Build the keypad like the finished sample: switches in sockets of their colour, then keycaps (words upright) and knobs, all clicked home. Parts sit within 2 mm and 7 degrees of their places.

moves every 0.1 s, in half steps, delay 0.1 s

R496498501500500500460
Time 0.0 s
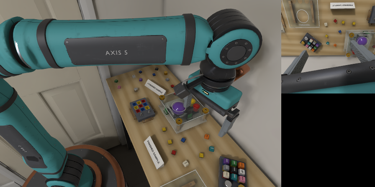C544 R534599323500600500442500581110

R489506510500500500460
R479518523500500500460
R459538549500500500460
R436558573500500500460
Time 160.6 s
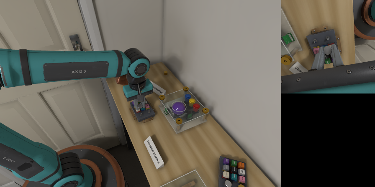C544 R486645378500600499408500461019

R471534642
R478552607
R484552569
R492536530
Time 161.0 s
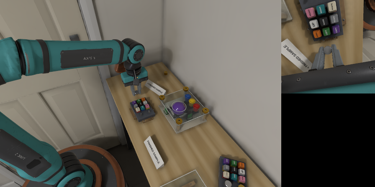C544 R481650402500600499408500461019

hold
hold
hold
hold
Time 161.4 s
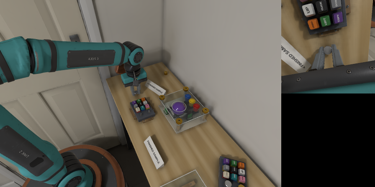C544 R480654406500600500408500461019

R498500500
R498504500
R498508498
R500510498
R500510498
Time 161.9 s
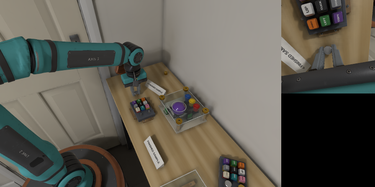C544 R480655406500600500408500461019

R500510500
R498508500
R498504498
hold
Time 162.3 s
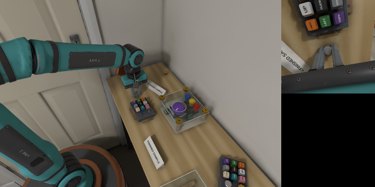C544 R480657406500600500408500461019

hold
R500500498500500500511
hold
hold
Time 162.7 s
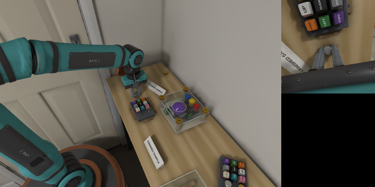C544 R480658406500600500408500461027

hold
R498496500
R498492502
R496490503
hold
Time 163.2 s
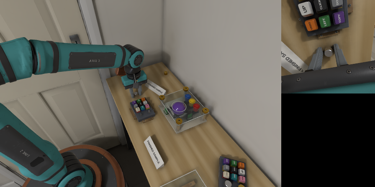C544 R480657406500600500408500461030

R498496500
hold
hold
R498498502
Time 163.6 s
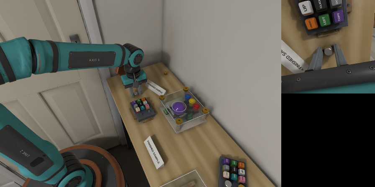C544 R480657407500600500408500461030

R497498505500500500470
hold
hold
hold
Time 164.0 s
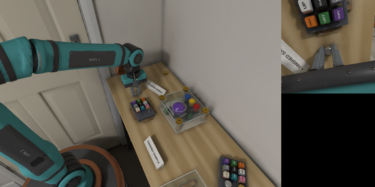C544 R480657407500600500408500461019

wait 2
R498482498
R499466496
R503452481
R506448461
R514440421
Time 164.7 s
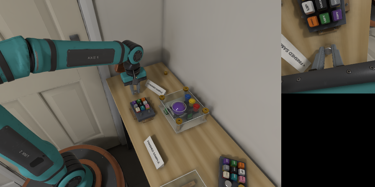C544 R480652407500600500408500461019

R521438387
R527458360
R528486354
R523510373
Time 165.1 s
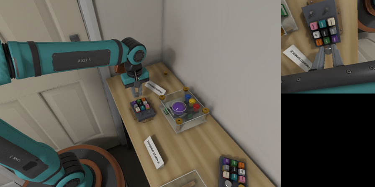C544 R484642389500600501408500461019

R516516404
R508518446
R505516477
hold
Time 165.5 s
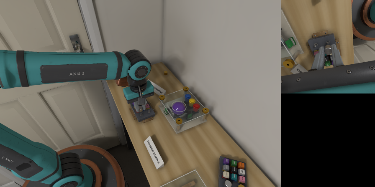C544 R487645371500600500408500461019

R498504498
hold
R498498498
hold
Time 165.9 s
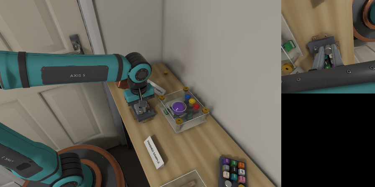C544 R487646370500600500408500461019

R500500500
R500504500
R500510500
R498514500
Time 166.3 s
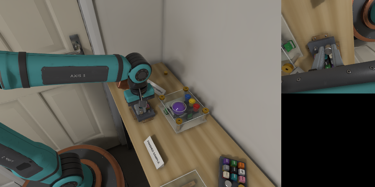C544 R488647370500600500408500461019

R498516500
R498516498
R500518498
R498518498
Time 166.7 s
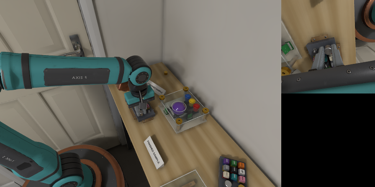C544 R488650370500600500408500461019

R498518500
R498518500
R498522500
R498514500
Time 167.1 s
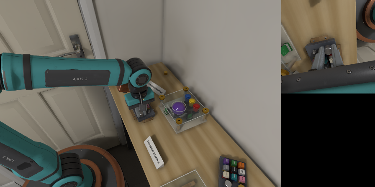C544 R488652370500600500408500461019

R498502498
R498496498
hold
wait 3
R500496500500498500510
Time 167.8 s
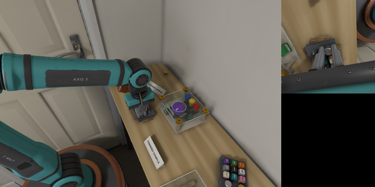C544 R488652370500600500408500461019

R500496500500498500504
hold
R498498498
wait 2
R498480500
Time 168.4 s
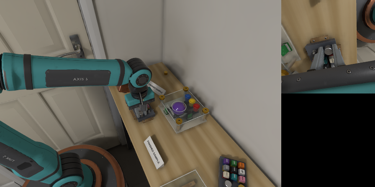C544 R488652370500600500408500461023

R500462502
R504462514
R513476532500496498507
R527486567495486497500
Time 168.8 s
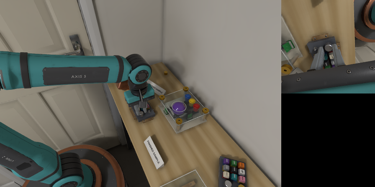C544 R488647371500600500408500461023

R539486597491474495500
R549486620487464494500
R552488630487460492500
R555492633486458490500
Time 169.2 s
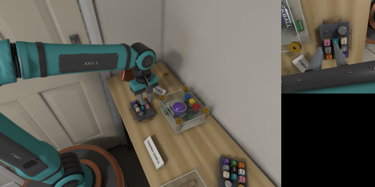C544 R494645386503600495414500449030

R555494633488458488500
R555498633490456487500
R555500633490458487500
R555504633490458487500
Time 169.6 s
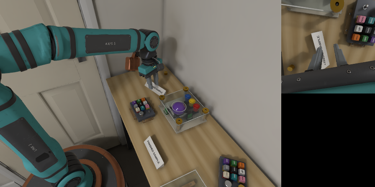C544 R504644411512599488430500428030

R555510633492458487500
R552514628494458487500
R549516618494464487500
R538514591496474488500
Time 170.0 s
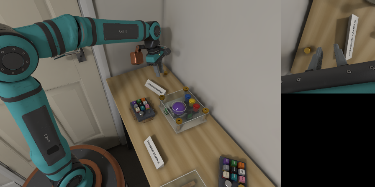C544 R514646435522597487452499412030

R528510562
R512504528502494498500
R505500509
hold
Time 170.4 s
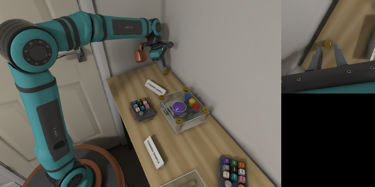C544 R519648449528595488462500407030

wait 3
R499496496
hold
hold
R499498496
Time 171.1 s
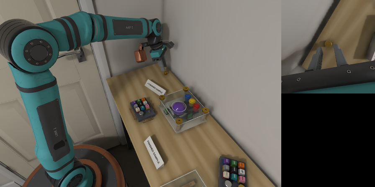C544 R519648449528595489463500407030

hold
hold
R507518495
R515536492
R519544491
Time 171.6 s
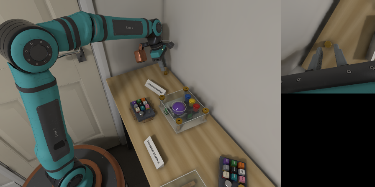C544 R520649448528595489463500407030

R515532494
hold
R502504498
hold
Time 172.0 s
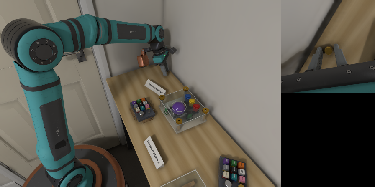C544 R523656447528595489463500407030

hold
R498498498500500500470
hold
hold
hold
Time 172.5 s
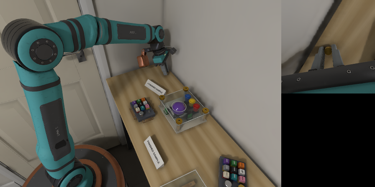C544 R523656447528595489463500407019

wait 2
R500482498
R499468496
R495460483
R488462463
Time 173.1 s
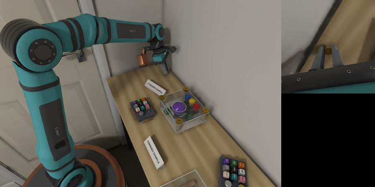C544 R522653447528595489463500407019

R475456427
R461448395
R451448368
R447458356
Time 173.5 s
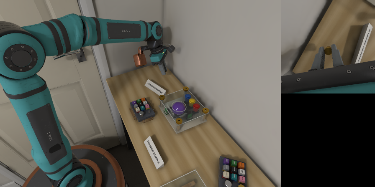C544 R518645434529595489463500407019

R447476350
R446488348
R446498348
R446502348
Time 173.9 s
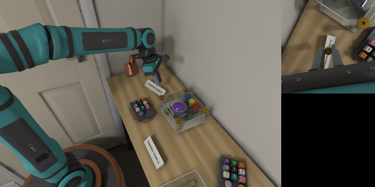C544 R509641407529595489463501407019

R447508352
R448512360
R459512391
R472510423
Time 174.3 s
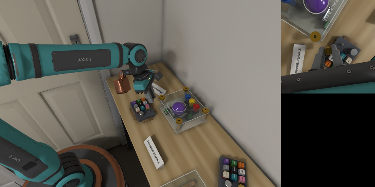C544 R500643381529595489463501407019

R486510462
R494512485
R497508496
hold
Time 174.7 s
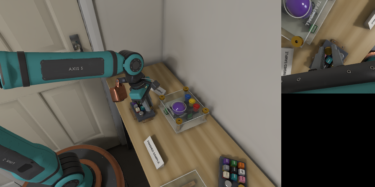C544 R497645374528595489463500407019

hold
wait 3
R498498502
hold
hold
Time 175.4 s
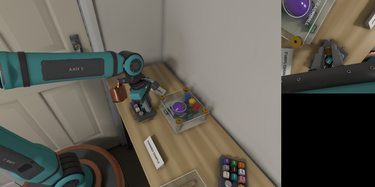C544 R497646374528595489463500407019

hold
R500504498
R500510498
R500514498
R498516498
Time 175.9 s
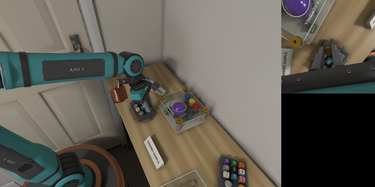C544 R497647374528595489463500407019

R498516498
R498518498
R500518500
R500518500
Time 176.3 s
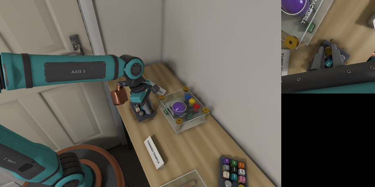C544 R497650374528595489463500407019

R500518500
R500524500
R498514500
R498502500
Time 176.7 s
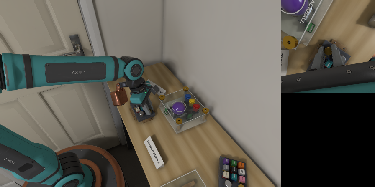C544 R497651374529595488463500407019

R498498500
hold
hold
R498498498500500500510
R498498498500500500504
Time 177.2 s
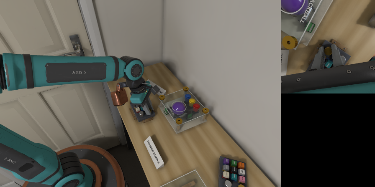C544 R497651374529595488463500407019

hold
hold
hold
hold
hold
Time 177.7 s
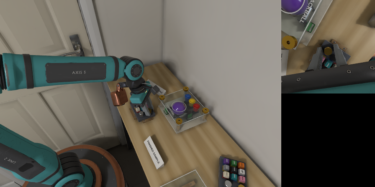C544 R497651374529595488463500407025

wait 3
R500478500
R500458500
R498446500
R494442503500500500540
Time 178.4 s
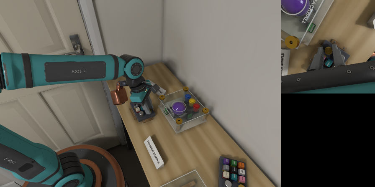C544 R497648374528595488463500407023

R489424506502500502540
R484402513503500506540
R471398521506500515532
R460418532510500523500
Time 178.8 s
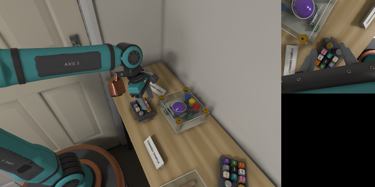C544 R496635375527596489463500407066

R459458535509500521500
R464492528506500515500
R478510516
R489508506
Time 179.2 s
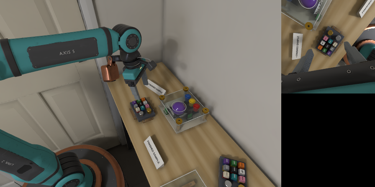C544 R489625381516599494463500407080

hold
hold
hold
hold
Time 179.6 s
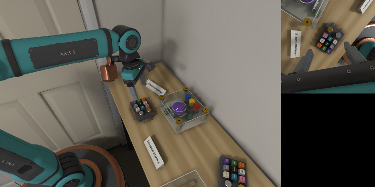C544 R488627381515599494463500407080

hold
hold
hold
hold
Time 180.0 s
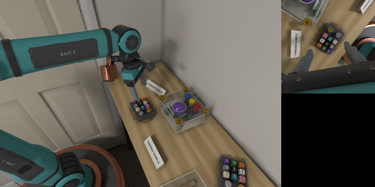C544 R488627381515599494463500407080

hold
hold
hold
hold
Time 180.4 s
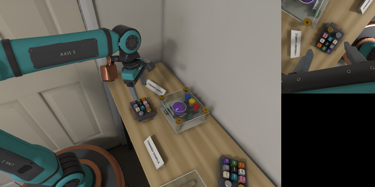C544 R488627381515599494463500407080

done
